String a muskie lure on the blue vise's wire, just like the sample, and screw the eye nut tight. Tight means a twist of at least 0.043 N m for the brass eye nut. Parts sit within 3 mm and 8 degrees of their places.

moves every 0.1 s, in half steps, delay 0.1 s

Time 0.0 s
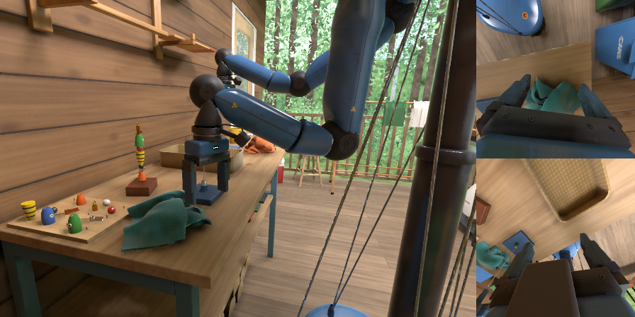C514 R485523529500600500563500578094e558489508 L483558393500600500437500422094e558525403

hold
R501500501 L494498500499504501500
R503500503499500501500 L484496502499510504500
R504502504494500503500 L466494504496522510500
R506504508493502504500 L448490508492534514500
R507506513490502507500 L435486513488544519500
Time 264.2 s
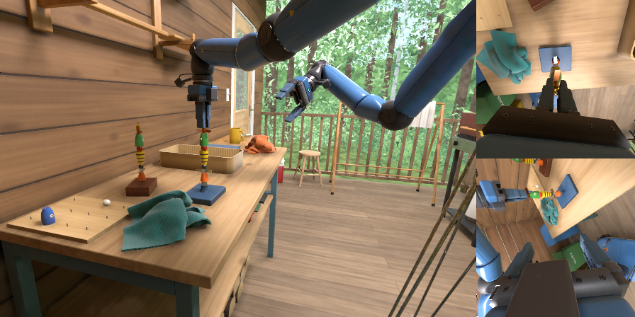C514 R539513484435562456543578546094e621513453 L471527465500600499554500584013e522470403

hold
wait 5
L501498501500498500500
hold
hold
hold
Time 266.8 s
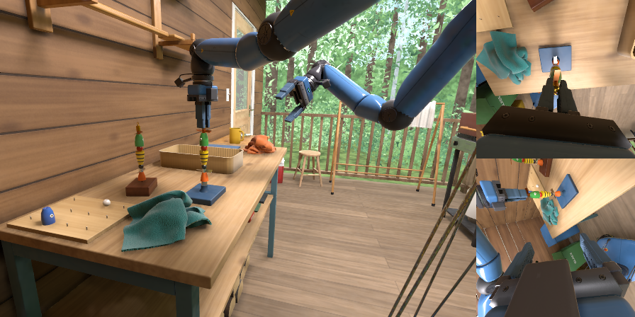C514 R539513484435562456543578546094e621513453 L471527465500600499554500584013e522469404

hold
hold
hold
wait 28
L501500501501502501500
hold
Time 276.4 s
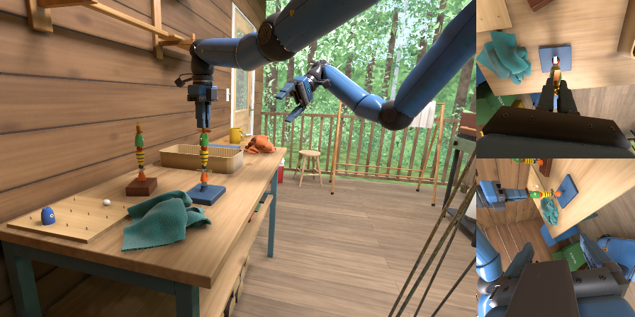C514 R539513484435562456543578546094e621513453 L471527465500600500555500584013e522470403

hold
hold
L501500501500498500500
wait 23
L501500501500502500500
hold
hold
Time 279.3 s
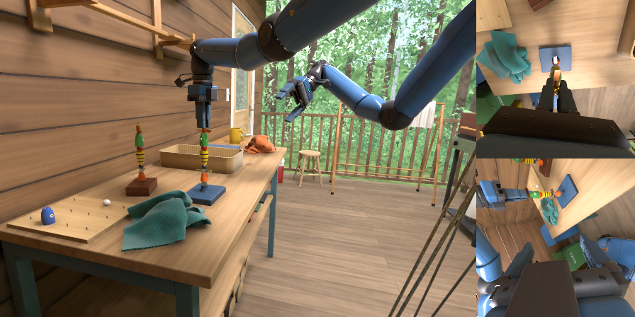C514 R539513484435562456543578546094e621513453 L471527465500600500554500584013e522470403

hold
hold
L501500501500498500500
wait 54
L501500501500498500500
hold
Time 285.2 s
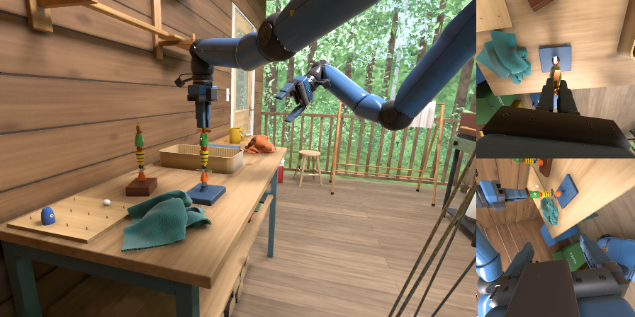C514 R539513484435562456543578546094e621513453 L471527465500600500554500584013e522469403

hold
hold
hold
L501500501500502500500
hold
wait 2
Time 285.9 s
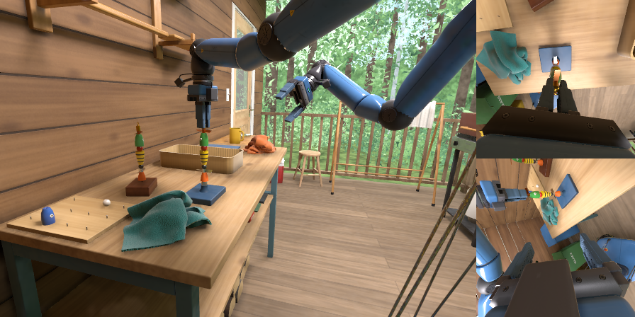C514 R539513484435562456543578546094e621513453 L471527465500600499554500584013e522469403

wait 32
L501500501500498500500
hold
hold
hold
hold
L501500501500502500500
hold
hold
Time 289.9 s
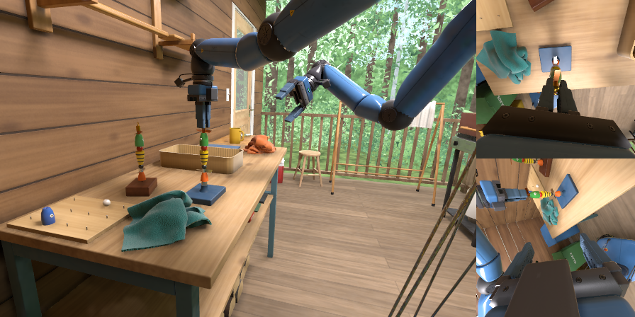C514 R539513484435562456543578546094e621513453 L471527465500600499554500584013e522469403

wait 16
L501500501500498500500
hold
hold
hold
hold
hold
L501500501500502500500
hold
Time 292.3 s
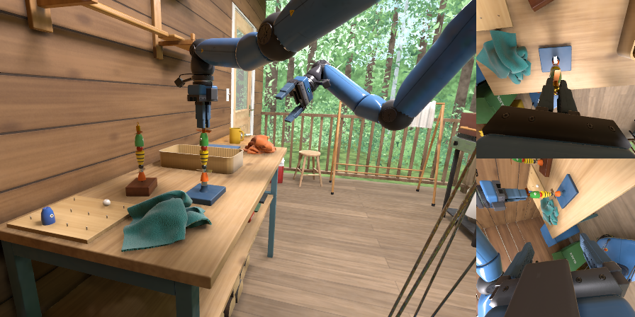C514 R539513484435562456543578546094e621513453 L471527465500600499553500584013e522469404

hold
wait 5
L501500501500498500500
hold
hold
hold
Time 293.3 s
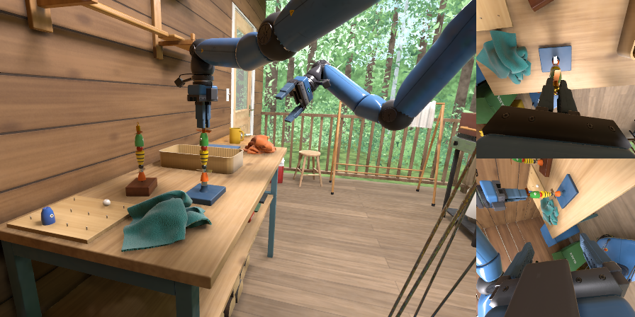C514 R539513484435562456543578546094e621513453 L471527465500600499554500584013e522469404

hold
hold
hold
hold
hold
hold
L501500501500502500500
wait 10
L501500501500498500500
hold
hold
